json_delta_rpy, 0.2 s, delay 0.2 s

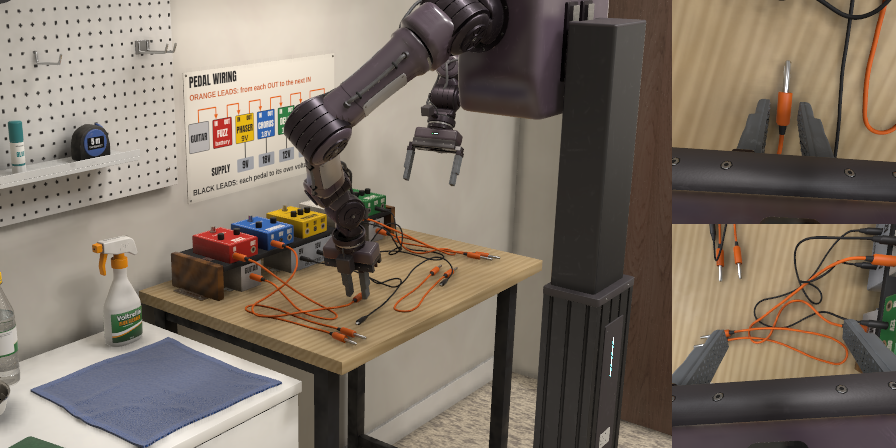R 442 -271 185, -10 46 -88, 98 21 0, 110. L 351 125 24, 7 -30 -95, -97 -24 1, 26. Base. Camera -833 1639 741, 61 -74 -28, -77 -64 1

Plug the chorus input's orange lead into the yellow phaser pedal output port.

{"left": {"position": {"x": -0.4, "y": -0.2, "z": -0.8}}}
